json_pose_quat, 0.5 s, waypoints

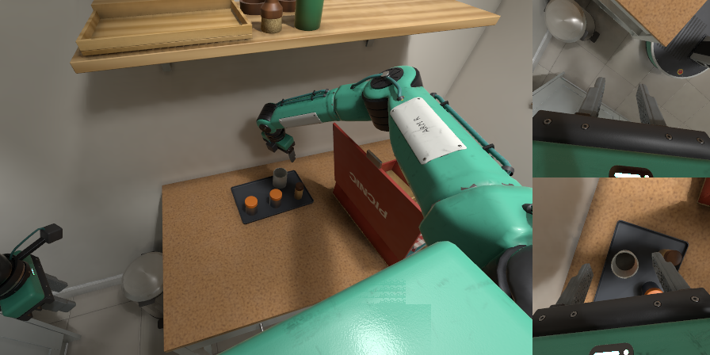R 742 -376 176, 13 -33 -94, -92 -40 2, 82. L 445 288 273, 4 -11 -99, -94 -35 1, 44. Base. Head -24 48. Camera 128 -32 823, 61 -27 -75, -41 -91 0
{"right": {"position": [0.742, -0.376, 0.176], "rotation": [0.106, 0.825, -0.536, 0.145], "gripper": 0.082}, "left": {"position": [0.445, 0.288, 0.273], "rotation": [0.036, 0.820, -0.570, 0.047], "gripper": 0.044}, "base": [0.000, 0.000, 0.000], "head": [-0.418, 0.839]}

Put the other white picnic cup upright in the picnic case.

{"right": {"position": [0.734, -0.366, 0.115], "rotation": [0.117, 0.780, -0.594, 0.159]}, "left": {"position": [0.445, 0.289, 0.273]}, "head": [-0.417, 0.841]}
